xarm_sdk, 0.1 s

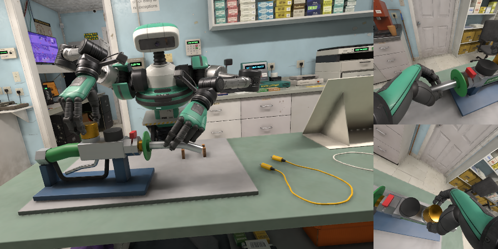R 664 -159 199, -4 -1 -100, 97 -26 -4, 52, tips 14 13 125, 24 79 125, 6 80 126, -10 40 62, -22 40 55. L 676 62 132, 3 -60 -80, -100 5 -7, 14, tips 17 -31 124, 25 -60 125, 6 -61 125, -10 -43 56, -22 -42 51. Base. Camera 1233 111 329, -97 0 -26, 2 100 -9
right.set_servo_cartesian([664.0, -159.2, 199.3, -177.7, 1.3, 75.2])
right.set_gripper_position(461)
right.move_thumb(14.2, 12.7, 124.5)
right.move_index(23.8, 79.4, 125.3)
right.move_middle(6.1, 80.2, 125.6)
right.move_ring(-9.9, 40.4, 61.9)
right.move_little(-21.9, 39.9, 55.4)
left.set_servo_cartesian([675.8, 61.9, 132.1, -174.8, -36.6, -96.1])
left.set_gripper_position(126)
left.move_thumb(17.4, -31.2, 123.8)
left.move_index(24.7, -60.1, 124.9)
left.move_middle(6.0, -60.7, 124.9)
left.move_ring(-10.3, -43.1, 56.1)
left.move_little(-22.0, -42.0, 50.7)
base.move(0.0, 0.0, 0.0)

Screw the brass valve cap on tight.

right.set_servo_cartesian([663.9, -160.1, 198.8, -178.0, 0.9, 103.2])
right.set_gripper_position(455)
right.move_thumb(14.5, 13.3, 124.5)
right.move_index(23.8, 79.6, 125.3)
right.move_middle(6.1, 80.3, 125.6)
right.move_ring(-9.9, 40.4, 63.9)
right.move_little(-21.5, 39.9, 56.9)
left.set_servo_cartesian([675.9, 60.4, 132.0, -174.9, -36.5, -96.0])
left.set_gripper_position(0)
left.move_thumb(21.8, -64.8, 108.7)
left.move_index(21.6, -46.6, 119.8)
left.move_middle(5.3, -44.2, 116.6)
left.move_ring(-10.7, -42.6, 55.9)
left.move_little(-21.3, -41.2, 51.4)
